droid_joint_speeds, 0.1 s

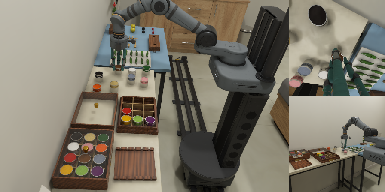R joints 8 2 55 69 -18 65 -91, 677 -107 46, 0 -1 -100, 90 -44 1, 43. Torso joints 732. Base. Camera 560 1183 802, -4 -80 -60, -100 -1 7

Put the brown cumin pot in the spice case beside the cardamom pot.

[0.02, -0.05, -0.27, -0.02, -0.11, 0.35, -0.18, 0.69, 0.000, 0.000, 0.000, 0.00]
